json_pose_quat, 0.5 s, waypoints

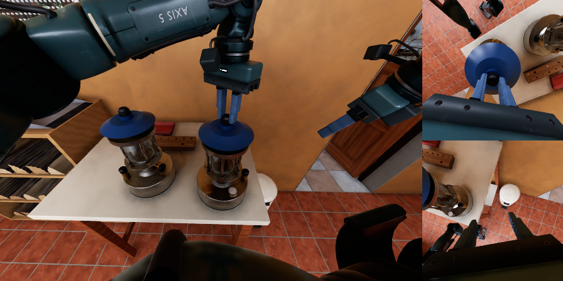R 317 -379 292, 41 11 -91, 25 -97 0, 68. L 399 -129 314, -1 0 -100, 83 56 0, 25. Base. Camera 112 -20 489, 75 -18 -64, -23 -97 0
{"right": {"position": [0.317, -0.379, 0.292], "rotation": [0.029, -0.968, -0.124, -0.215], "gripper": 0.068}, "left": {"position": [0.399, -0.129, 0.314], "rotation": [0.003, -0.470, -0.882, 0.000], "gripper": 0.025}, "base": [0.000, 0.000, 0.000]}

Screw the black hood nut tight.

{"left": {"position": [0.399, -0.129, 0.313], "rotation": [0.003, -0.491, -0.871, -0.001], "gripper": 0.036}}
